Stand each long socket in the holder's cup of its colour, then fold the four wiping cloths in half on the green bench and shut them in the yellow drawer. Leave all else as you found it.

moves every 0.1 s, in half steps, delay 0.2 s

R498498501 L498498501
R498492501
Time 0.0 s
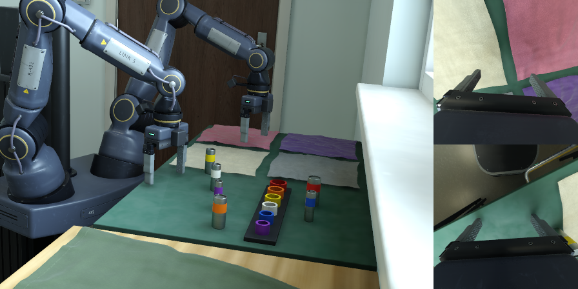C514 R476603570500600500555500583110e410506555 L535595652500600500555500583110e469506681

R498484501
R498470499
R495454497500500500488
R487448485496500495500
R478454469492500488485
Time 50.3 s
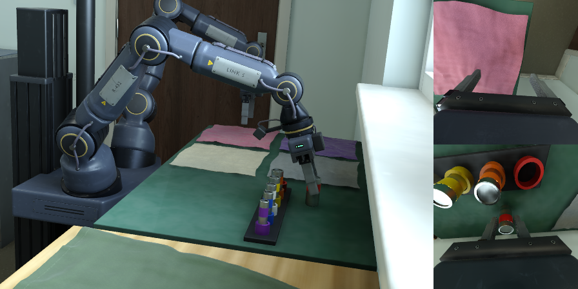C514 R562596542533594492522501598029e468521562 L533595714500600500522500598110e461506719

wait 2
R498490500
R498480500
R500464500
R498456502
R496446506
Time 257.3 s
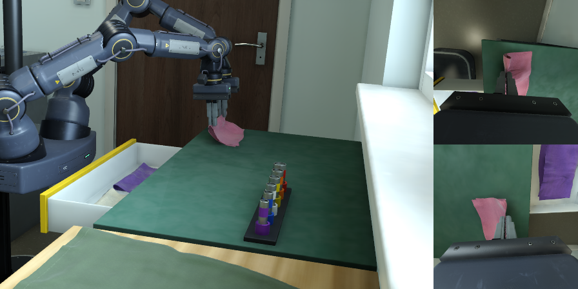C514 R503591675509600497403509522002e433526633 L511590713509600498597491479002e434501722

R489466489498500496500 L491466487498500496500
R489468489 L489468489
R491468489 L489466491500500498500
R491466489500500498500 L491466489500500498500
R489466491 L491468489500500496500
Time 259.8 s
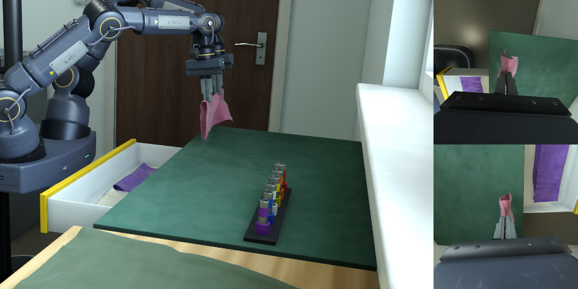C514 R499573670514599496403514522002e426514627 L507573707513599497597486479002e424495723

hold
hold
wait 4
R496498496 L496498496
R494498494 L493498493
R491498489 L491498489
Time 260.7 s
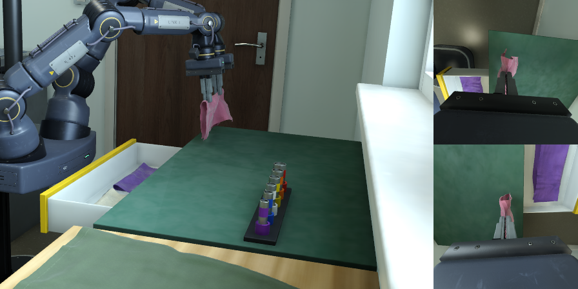C514 R499573670514599496403514521002e426514627 L507573707513599497597486479002e424495723

R487498485 L489496487500500498500
R485498481 L485498483
R482498478 L481498480
R480496476 L480498476
R476498474 L478498472
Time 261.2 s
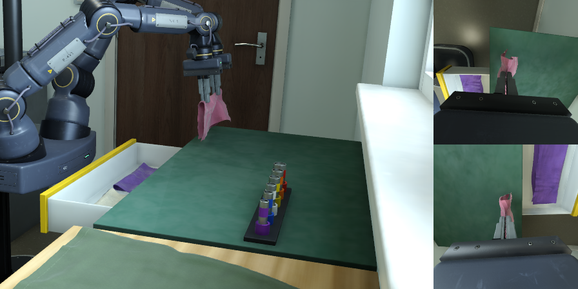C514 R496573667514599496403515522002e423510623 L504573704514599497597486479002e422494723

R474498470 L474498470
R472498468 L472498468
R471496464502500498500 L471498466500500498500
R469498461 L469498461
R467498463 L467496463
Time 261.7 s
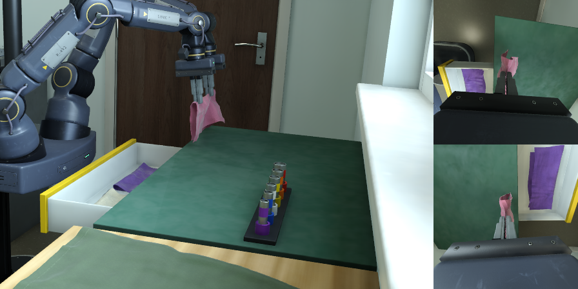C514 R490573660514599496403515521002e418504615 L498573697514599497597486479002e418492722

R467498463 L469498463500502500500
R469496463 L469498463
R469498463 L469498461
R469498463 L471498464500500498500
R471498464 L471498464
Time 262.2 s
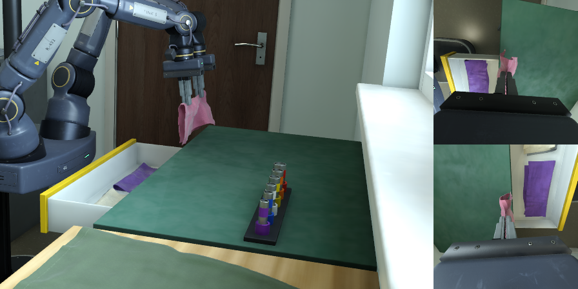C514 R482573650515599497404515522002e410498606 L490573687515599497596485478002e414490722

R471500464 L471500462
R471504464 L471504464
R473508462500500498500 L473508464
R475512462 L473512464
R475514464 L477516464
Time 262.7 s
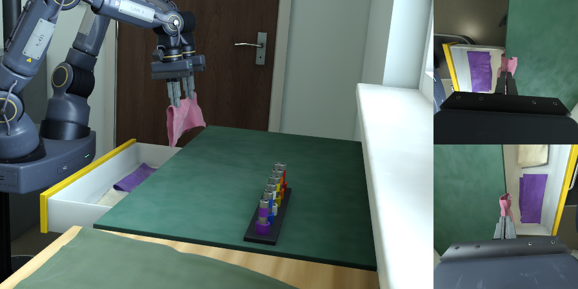C514 R475573640515599497404515522002e402494599 L483573677516599497596484478002e413489720

R479518466 L478520468
R482526472 L482528474
R487534483500500502500 L489534485
R493540493 L494540494
R496544500498500500500 L496544500498500498500
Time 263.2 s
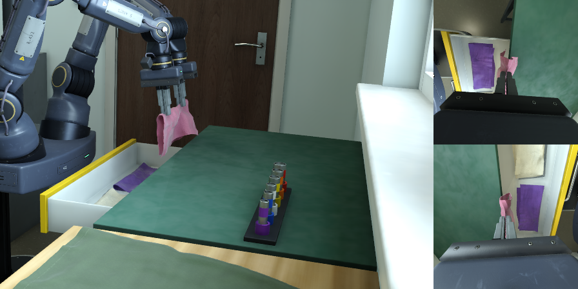C514 R470579632516599497404516522002e399493595 L478579669515599497596484478002e414490717

R498544500498500496500 L498544500498500496500
R498544502499500492500 L498544502498500494500
R498546500499500492500 L498544500499500492500
R498544500499500492500 L498544500499500492500
R496542500499500492500 L496542500499500492500e510502479
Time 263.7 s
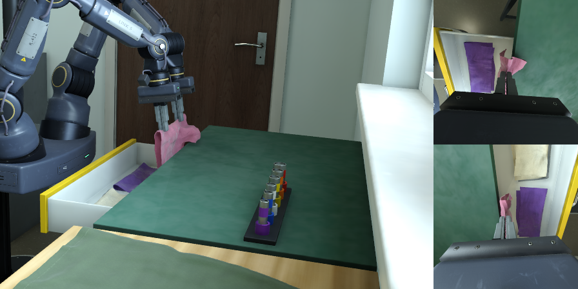C514 R469591631518598496404519521002e402494597 L478591669519598496596481478002e418491714

R494542502499500492500 L494542502499500492500e508502479
R488540503499500492500 L488538503499500492500e506502480
R484538503498500494500 L482538505498500494500
R476536504498500494500 L476534504498500494500
R471534506498500494500 L471534506498500494500
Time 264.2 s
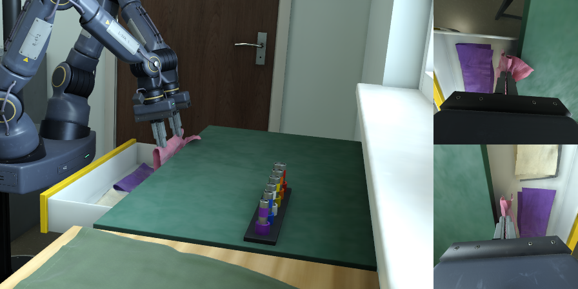C514 R468603632525597495406525521002e405495600 L476603669525597495594474479002e420491709

R467530507498500494500 L467530507498500494500
R465530507 L465530507
R463530507 L465528507
R465528507 L465528507
R463526507 L463528509
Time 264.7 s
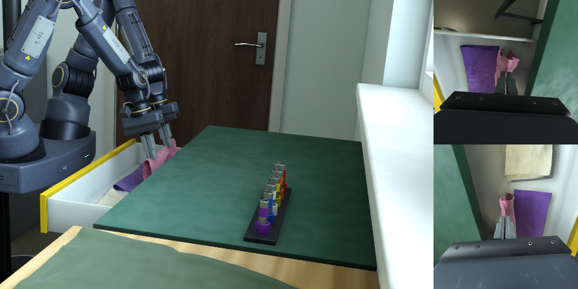C514 R460612634529596494407529521002e405494607 L468612671529595494593470479002e419491703

R463526507 L463526509
R463526509 L463526509
R465526507 L465524507
R467524505 L467524505
R471520506 L471522506
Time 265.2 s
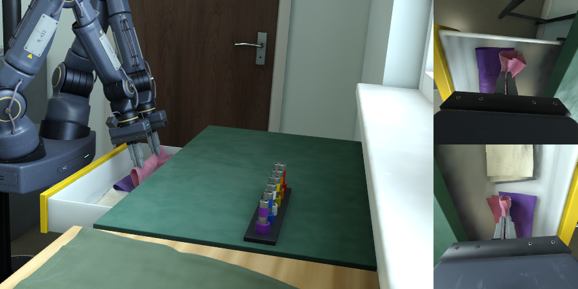C514 R451619636529596494407529521002e404495616 L459619673529595494593470479002e416491692

R475516506 L475518506
R477516506 L480514504
R482514505 L482512505
R486510503 L486510503
R490506501 L488506503
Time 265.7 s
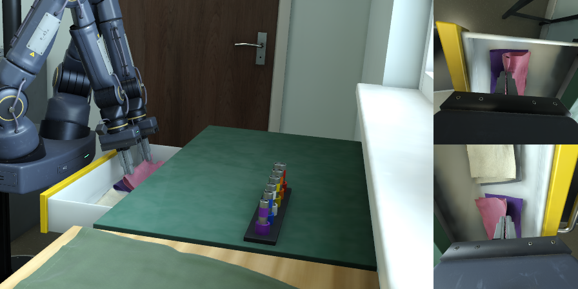C514 R444624637529596494407529521002e403496626 L453624674529595494593470479002e413494678

R492504501 L492504501
hold
L498500500
hold
hold
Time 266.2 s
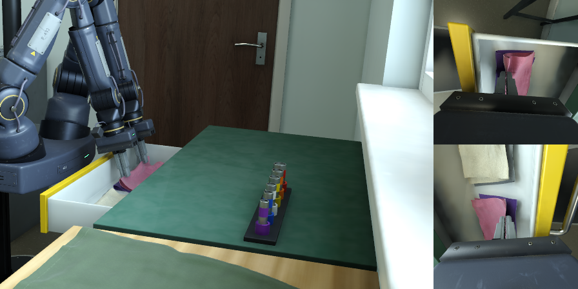C514 R442626637529596494407529521002e402496629 L451626675529595494593470479002e412495675

hold
hold
L498500502
R498500502
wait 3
R500498500500500500518 L500500500500500500518
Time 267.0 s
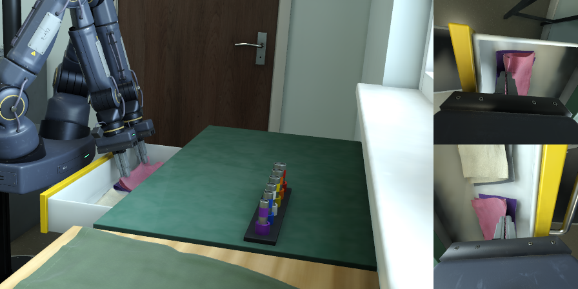C514 R442626638529596494407529521002e402496629 L451626675529595494593470479002e412495674

hold
hold
L498498500
hold
hold
hold
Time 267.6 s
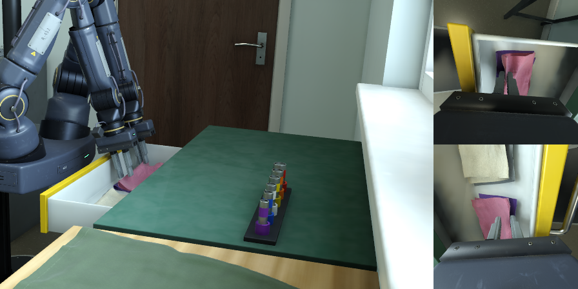C514 R442626638528596494407529521020e403496629 L451626675529596494593470479020e412495674

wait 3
R498496500 L498492500
R496490500 L498486502
R496484500 L494478502500500502500
R496478500500500502500 L494468502502500504500
R494472502 L494458502502500504500
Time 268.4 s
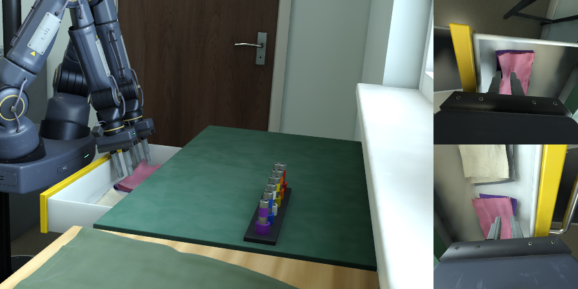C514 R442625638529596494407529521020e402495626 L451624675529596494593471479020e412492681

R494466502502500502500 L498450504500500504506
R492462499502500504500 L501444510500500504500
R492458497502500504500 L505438514502500504514
R490456497502500506500 L509438519502500504500
R488456495501500508503 L512438521502500504522
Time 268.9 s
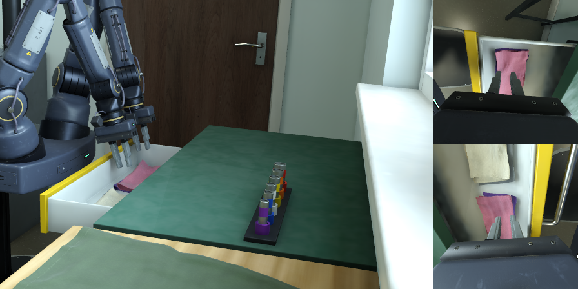C514 R441616638526596495406526521020e398491612 L450612677525597494594474479020e408487712

R489456491501500508500 L514440523502500504500
R487458489501500508500 L514440523502500504507
R485460489501500508500 L514442527502500504500
R485464491501500508504 L516448531502500504511
R481470492502500506500 L517458539502500504500
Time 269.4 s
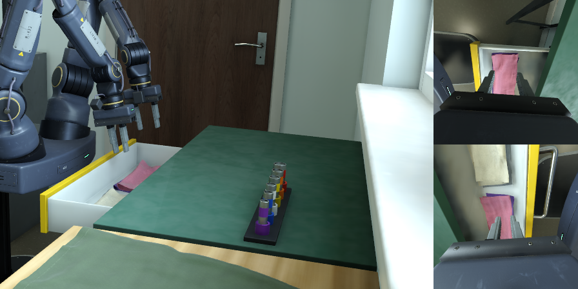C514 R438605636519598496404520521023e390489599 L454596683521598495595478478049e398488729

R473476492502500506500 L518468548502500504511
R464486493502500506500 L520476556500500504500
R460494495 L519480558502500504511
R456500495500500504500 L521482560502498504500
R454502494502500504503 L521482560502498504510
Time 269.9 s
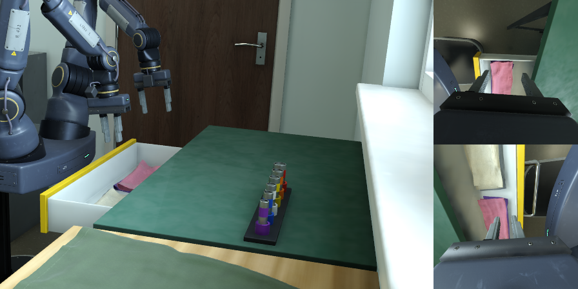C514 R431599634514599498403514521025e383488593 L459586695517598496596482478078e392489735

R454504494502500506500 L521482562502500504500
R454504494 L521482562502500504509
R456504497500500504500 L520484556502500504500
R462504497502500504500 L516486547502500504505
R468504495 L513488539
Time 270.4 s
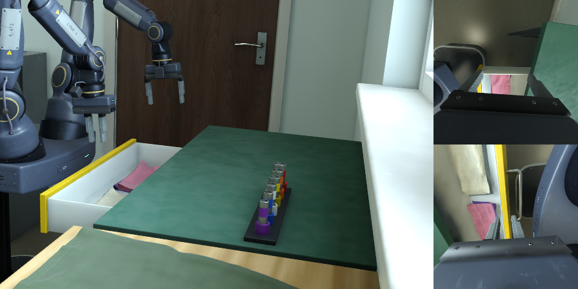C514 R420600632510599498403510522027e377487591 L465582711513599497597487479102e391489736

R474502496500500502500 L509490533502500502503
R480500498500500502500 L506492525
R486500499 L505494514
L501496508
hold
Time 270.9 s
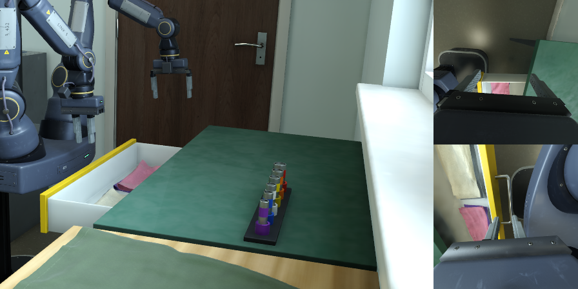C514 R413600632508600499403508522028e374487589 L468579720510599498597489478110e392489735

hold
hold
R498506500
R498514500
R496524500
R498534500
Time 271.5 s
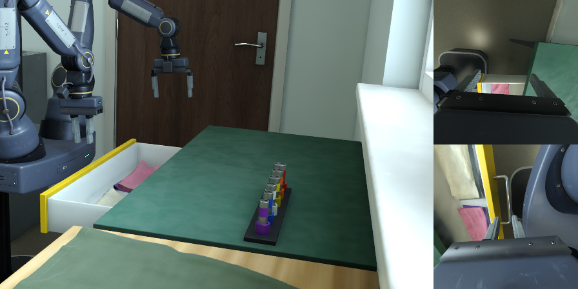C514 R413602632507600499403507522028e375487590 L468579721511599498597489478110e392489735

R498542500
R498546500
R498548500500500500500
R496548500
R496546500
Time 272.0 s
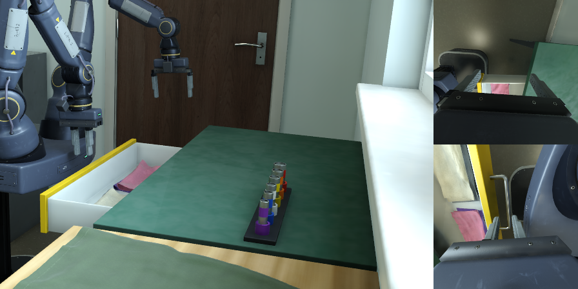C514 R412612632507600499403507522028e387488598 L468579721511599498597489478110e392489735

R496546500500500500500
R496544500
R496538500
R498528500
R498518500
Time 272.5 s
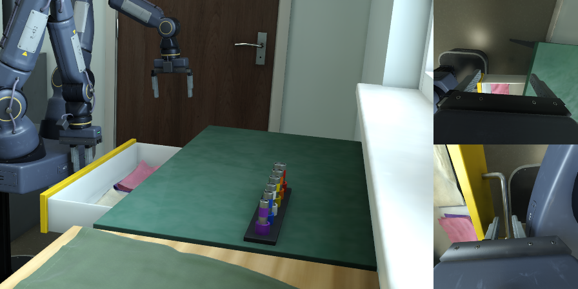C514 R412624632507600498403507522028e399492614 L468579721511599498597489478110e392489735

R498508500 L498498498
hold
hold
hold
R498498498500500500472
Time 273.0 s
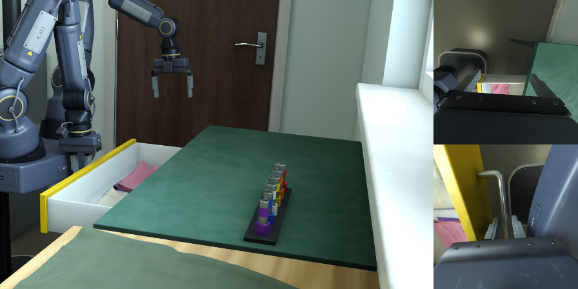C514 R412628632507600498403507522028e400493619 L469579721511599498597489478110e392489735

hold
hold
R500500500
hold
hold
hold
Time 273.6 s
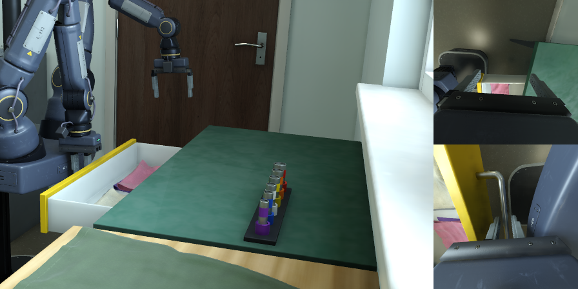C514 R412628632507600498403507522012e400493619 L469579721511599498597489478110e392489735

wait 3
R500500500
R502500498500500498500
R508500499500500496500
R514500497498500494500
R522500496499502492500
R529500494499502490500
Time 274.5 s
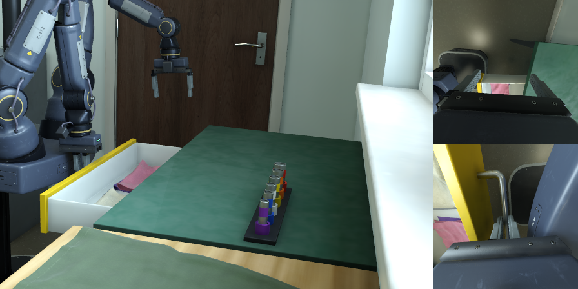C514 R412628632508600498403508521012e400493620 L468579721511599498597489478110e392489735

R533500493497502488500
R535500493497502486500
R539500491497502486500
R541500491495502484500
R545500490495502484500
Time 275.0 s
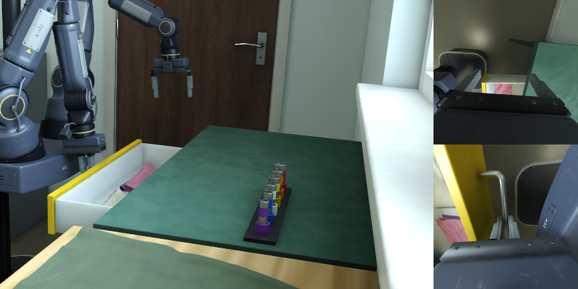C514 R418628630516599497404516521012e396493630 L468579721511599498597489478110e392489735

R547500490495502482500
R549500490495502482500
R549500490495502482500
R549500490495502482500
R547498490497502482500
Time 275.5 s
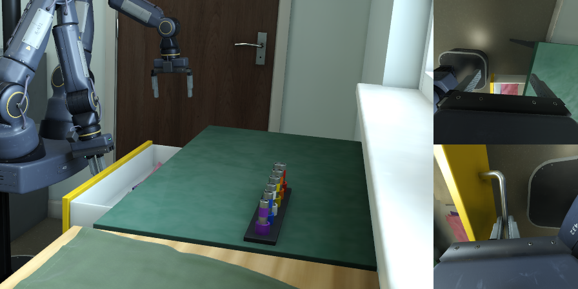C514 R428628628529596494407530520012e389500651 L468579721511599498597489478110e392489735

R549498490497502482500
R549498490495502484500
R549498490495502484500
R547498490497502482500
R547498490497502482500
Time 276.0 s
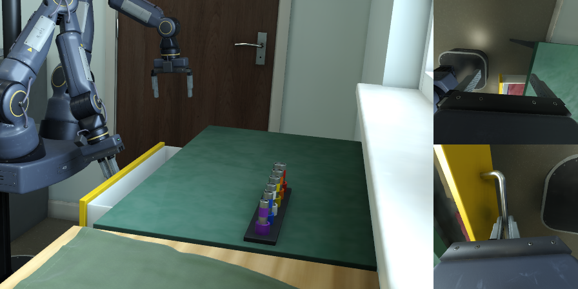C514 R439628626541591491411542519012e388510664 L468579721511599498597489478110e392489735

R547498490495502482500
R547496490497502484500
R547496490497502486500
R547496490499502488500e512540525
R545498490499502488500e515536519
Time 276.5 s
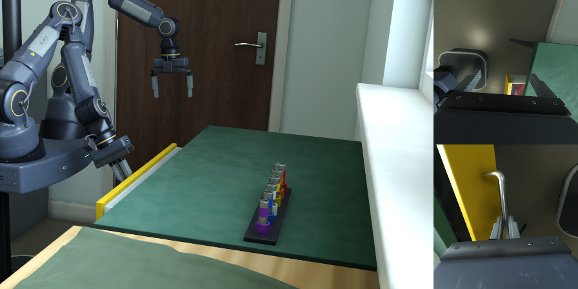C514 R449628624552585489417553518012e390521673 L468579721511599498597489478110e392489735

R543498489499502490500e519526510
R541498491499502492500e520520504
R539498491499502492500
R535498491 L498500498500500502500
R533498493500500494500
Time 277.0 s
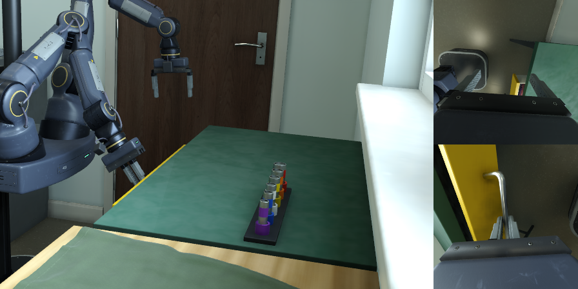C514 R459628621557581487421559517012e394526675 L468579721511599498597489478110e392489735

R529496492500500494500
R525496494
R520496496498502494500
R516496495
R514496497
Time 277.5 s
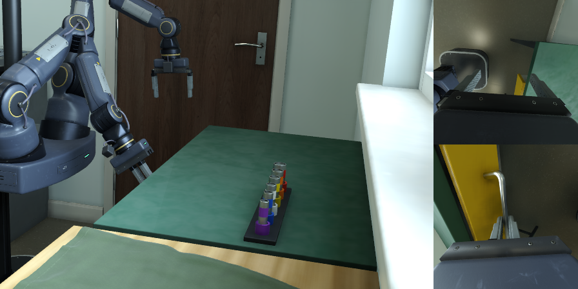C514 R465628620559579487422561517012e398528675 L468579721510600498597490478110e392489735

hold
hold
hold
hold
R510496497
R514496497
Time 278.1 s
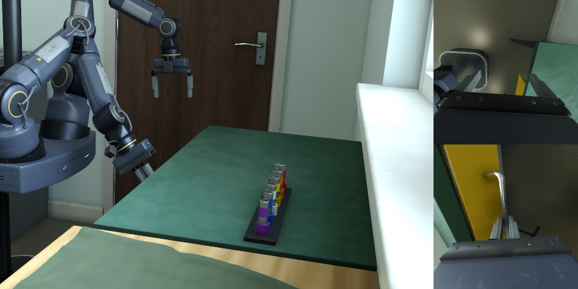C514 R466628620560579487423562517012e398528675 L468579721510599498597490478110e392489735

R518496495
R518496495
R516496495
R516496495
R516496495
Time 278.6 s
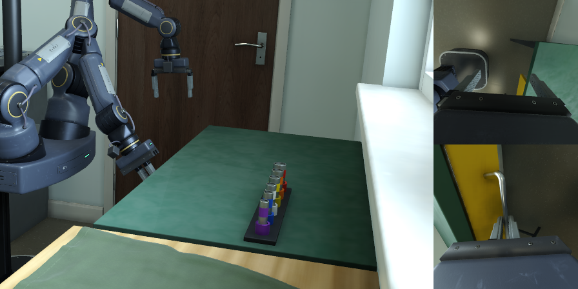C514 R469628619560579487423562517012e400528673 L468579721510599498597490478110e392489735

R514496497
R512496497
R514496497
R514496497
R512496497
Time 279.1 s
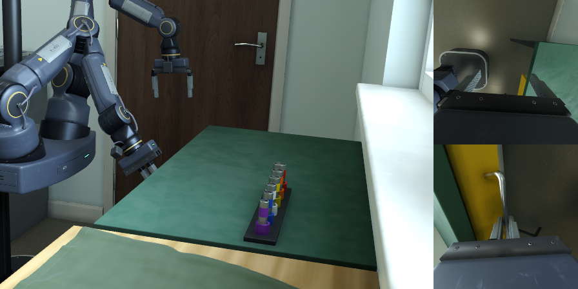C514 R471628619560579486423562517012e402528672 L468579721510599498597490478110e392489735

R512496497
R512496497
R512496497
R514496497
R516496495 L500498498
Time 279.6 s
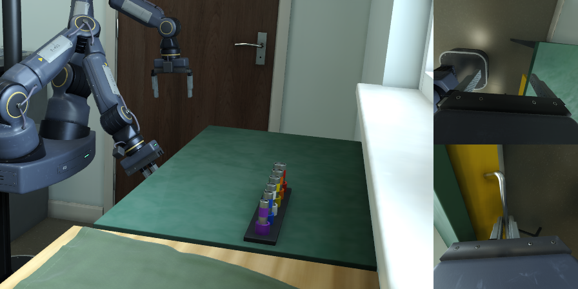C514 R472628619560579486423562517012e402527671 L468579721510599498597490478110e392489735

R500500498500500500500
R500498500500500498500
hold
hold
hold
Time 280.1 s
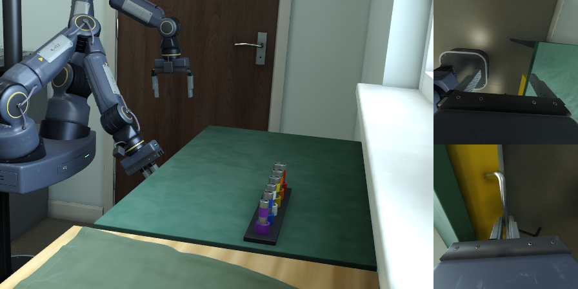C514 R472628619560579486423561517012e402527671 L469579721510600498597490478110e393489735

hold
R502498500500500496524
R502496500
hold
hold
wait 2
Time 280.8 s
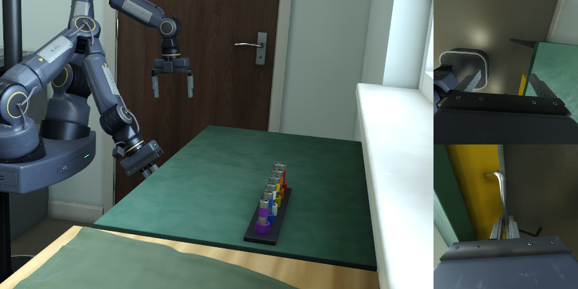C514 R472627619561578487424562517020e402528672 L469579721510600498597490478110e392489735

hold
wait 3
R496500498
hold
hold
hold
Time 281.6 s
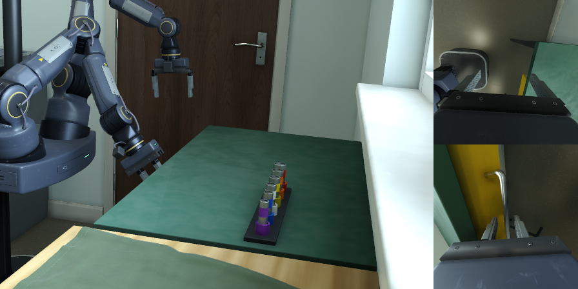C514 R472627619561578487424563517036e402528672 L469579721510600498597490478110e392489735

R496496498
R494492500
R488486501
R484480503500500500503
R480476502
R478472504500500502504
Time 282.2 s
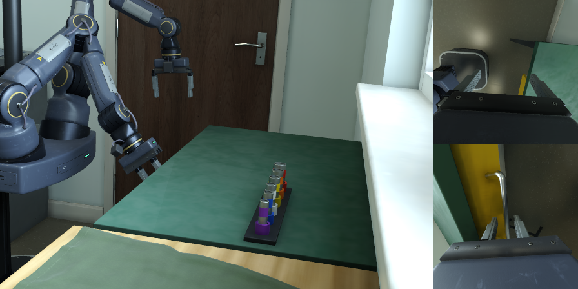C514 R470625619561578486424563517036e399525672 L469579721510600498597490478110e392489735

R474466500
R470462498502500502509
R469464491502500504500
R469464484501500508509
R470464478501502510500
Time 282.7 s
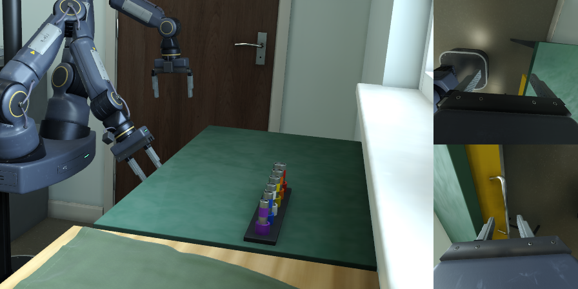C514 R463616619559579487422561517049e392512665 L469579721510600498597490478110e392489735

R470466474503502512510
R468468471503500512500
R470470472503500512509
R472470472503500510500
R474464470503500508510
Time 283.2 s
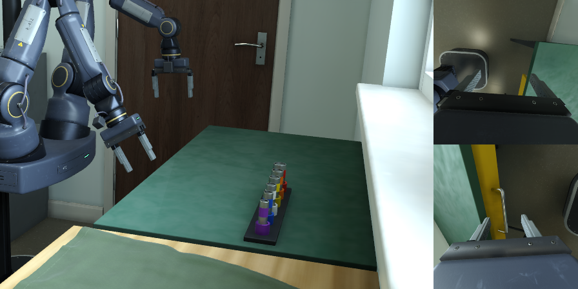C514 R455608613550586489416551519077e387491632 L469579721510600498597490478110e392489735

R472464470501500510500
R470464470501502510509
R470466472503500510500
R470466474503500512507
R474470476503500510500
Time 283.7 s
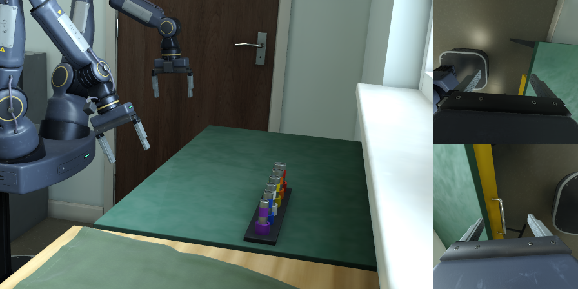C514 R448599605542590490412543520097e375486593 L469579721510600498597490478110e392489735

R476474480501500508504
R481480482501500508500
R485482485502500506500
R489486489502500504500
R491490493
